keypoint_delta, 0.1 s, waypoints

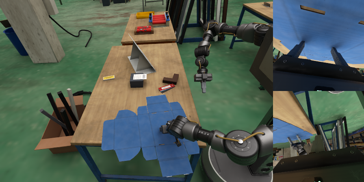R 405 733 805, -5 63 -77, 100 0 -7, 0. L 132 835 587, -4 81 59, -100 0 -7, 90. Base. Camera 1633, -6 65 76, 100 9 0

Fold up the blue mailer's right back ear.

R498500499497500501506500501 L508508489508502504509502490 B500500500
